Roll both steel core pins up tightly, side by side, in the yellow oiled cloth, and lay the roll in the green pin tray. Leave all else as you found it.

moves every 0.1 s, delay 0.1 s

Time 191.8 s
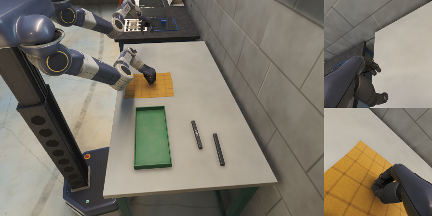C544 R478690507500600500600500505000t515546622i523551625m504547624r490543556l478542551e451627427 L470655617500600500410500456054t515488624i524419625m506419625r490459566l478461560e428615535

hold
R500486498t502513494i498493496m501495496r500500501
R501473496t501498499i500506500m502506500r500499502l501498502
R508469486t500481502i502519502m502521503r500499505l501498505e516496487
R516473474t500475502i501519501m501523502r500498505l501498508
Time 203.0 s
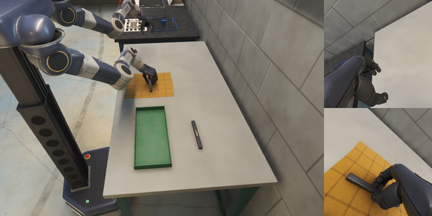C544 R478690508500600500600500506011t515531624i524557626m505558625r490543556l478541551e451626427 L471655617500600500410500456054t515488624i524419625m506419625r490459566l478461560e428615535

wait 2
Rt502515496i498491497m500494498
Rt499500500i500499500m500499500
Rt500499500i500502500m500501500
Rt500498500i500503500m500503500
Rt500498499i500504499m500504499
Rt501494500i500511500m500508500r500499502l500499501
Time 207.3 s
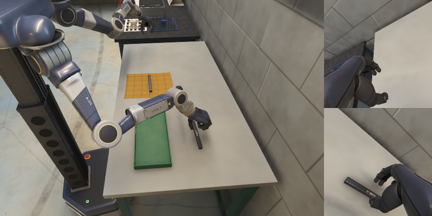C544 R539681402500600500600500509038t515520624i524574626m506573625r490540566l479539560e450631352 L471655617500600500410500456054t515488624i524419625m506419625r490459566l478461560e428615535

hold
hold
hold
R499510500
R499520499
R499522499
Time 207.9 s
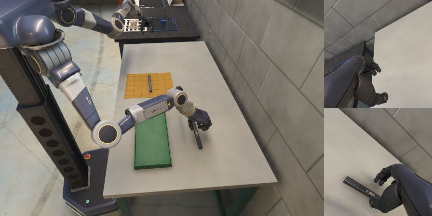C544 R539682402500600500600500509038t515520624i524574626m506573625r490540566l479539560e449632352 L470655617500600500410500456054t515488624i524419625m506419625r490459566l478461560e428615535

R499518499
R499510499
hold
R499499499
hold
Rt500504500i500494499m500496500
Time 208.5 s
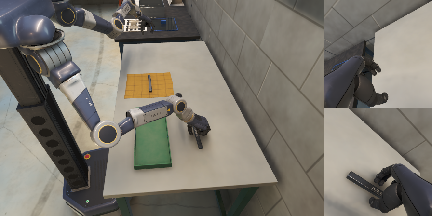C544 R539690402500600500600500509038t515520624i524574626m506573625r490540566l479539560e448634354 L470655617500600500410500456054t515488624i524419625m506419625r490459566l478461560e428615535

R499501499t500505500i500493499m500495500
hold
R499501500t500504500i500496500m500495500
Rt500504500i500496500m500495500
Rt500504500i500496500m500495500
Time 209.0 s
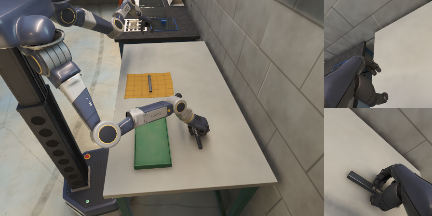C544 R539691402500600500600500509026t515526624i524566625m506567625r490540566l479539560e448634354 L470655617500600500410500456054t515488624i524419625m506419625r490459566l478461560e428615535

Rt500504500i500496500m500495500
Rt500504500i500496500m500495500
Rt500504500i500496500m500495500
Rt500504500i500496500m500498500
Rt500504499i500499500m500498499
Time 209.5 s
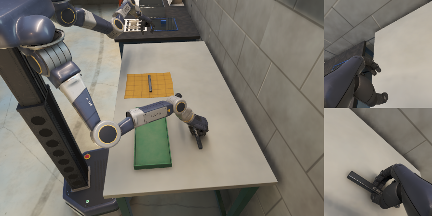C544 R539691402500600500600500509015t515531625i524560626m506560626r490540566l479539560e448634354 L470655617500600500410500456054t515488624i524419625m506419625r490459566l478461560e428615535

R499499499t501515495i499494497m500493496r500500498l500500498
Rt502524490i498489495m500488494r500500497l501500497
Rt503527489i498487495m499487494
Rm499486494r500500497l501501497
Rr500500497
Rr500500497l500500498
Rr500500497l500500498
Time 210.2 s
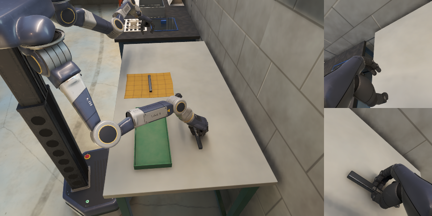C544 R539691402500600500600500509011t515533624i524559625m506559625r490540562l479540555e448634354 L470655617500600500410500456054t515488624i524419625m506419625r490459566l478461560e428615535

hold
R499498499r500501497l500501498
R499496499
R499494499
R499492499i497487495r499501498l500501499
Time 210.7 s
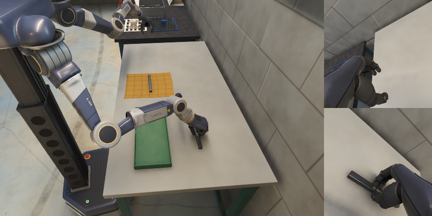C544 R539690402500600500600500509011t516533624i524559625m506559625r490541558l479541552e448634354 L471655617500600500410500456054t515488624i524419625m506419625r490459566l478461560e428615535

R499489499
R499487500
R499484500r500502499l500501499e506493496
R499483499
R499484499
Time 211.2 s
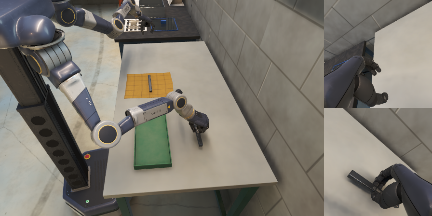C544 R539684402500600500600500509011t516533624i524559625m506559625r490543556l478542551e449633353 L471655617500600500410500456054t515488624i524419625m506419625r490459566l478461560e428615535

R499486500
R499491500
hold
hold
R494496507500499500500
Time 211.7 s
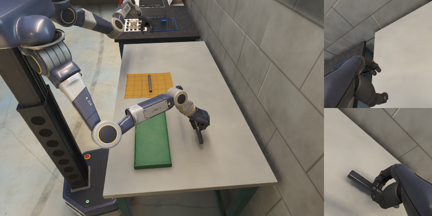C544 R539680402500600500600500509011t516533624i524559625m506559625r490543556l478542551e449631352 L471655617500600500410500456054t515488624i524419625m506419625r490459566l478461560e428615535

R488492517500498500500
R482489527500497500500
R479487533500496500500e505500507
R477486536500495500500e507499508
R477486535500496500500e508500510
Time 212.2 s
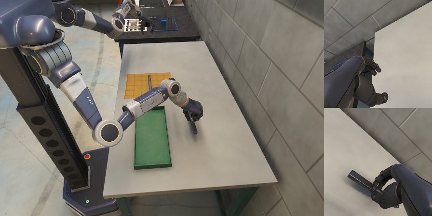C544 R532676415500600500599500514011t516533624i523559625m506559625r490543556l478542551e450632354 L470655617500600500410500456054t515488624i524419625m506419625r490459566l478461560e428615535

R481488528500497501500e507500509
R486491520500497500500e507499507
R492494510
R497497503
hold
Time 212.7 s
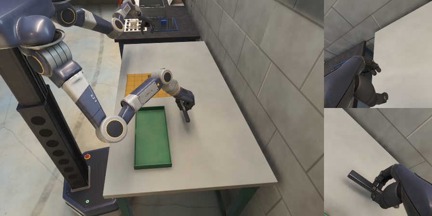C544 R524672427500600500598500519011t516533624i523559625m506559625r490543556l478542551e452633357 L470655617500600500410500456054t515488624i524419625m506419625r490459566l478461560e428615535

hold
hold
hold
B500503497
B499511489
B497522476
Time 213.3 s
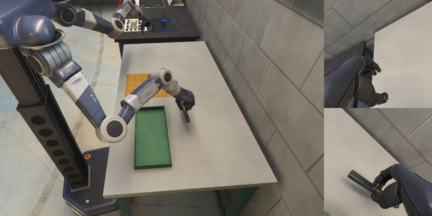C544 R524672426500600500598500518011t516533624i523559625m506559625r490543556l478542551e452633358 L472654617500600500410500457054t515488624i524419625m506419625r490459566l478461560e428615536

R498498502500500500500 B496533464
R497497503 B496543454
B496550446
B495555441
B495558438
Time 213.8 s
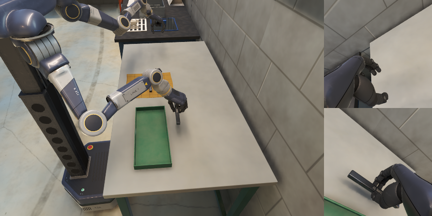C544 R514672423500600500600500502011t516533624i523559625m506559625r490543556l478542551e435633366 L493655620500600500404500472054t515488624i524419625m506419625r490459566l478461560e436615545

B495558438
B496555440
B496550445
B496543453
B496534463
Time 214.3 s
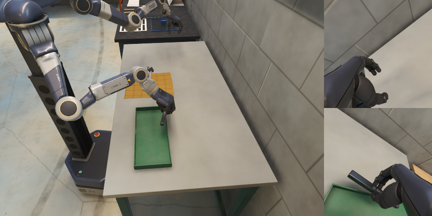C544 R500672422500600500598500480011t516533624i523559625m506559625r490543556l478542551e409633383 L524655618500600500400500494054t515488624i524419625m506419625r490459566l478461560e451615558

B498524475
B499512487
hold
hold
hold
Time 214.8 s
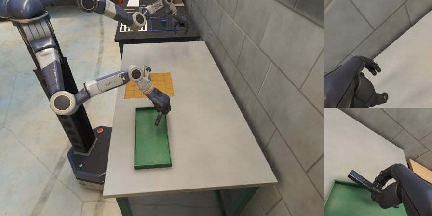C544 R496672421500600500596500474011t516533624i523559625m506559625r490543556l478542551e401633391 L533655616499600500400499500054t515488624i524419625m506419625r490459566l478461560e458616561

hold
hold
hold
hold
hold
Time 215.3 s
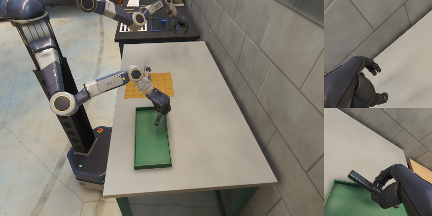C544 R496672421500600500596500474011t516533624i523559625m506559625r490543556l478542551e401633391 L532655616500600500400500500054t515488624i524419625m506419625r490459566l478461560e458615562

R498499501 L497498497
R497500513500498500500 L490500491
R496501529500496500500 L483502482500499500500
R494502543500495500500 L476503475
R493502551500494500500t501526490i498488496m499486493e516502515 L471504471500499500500
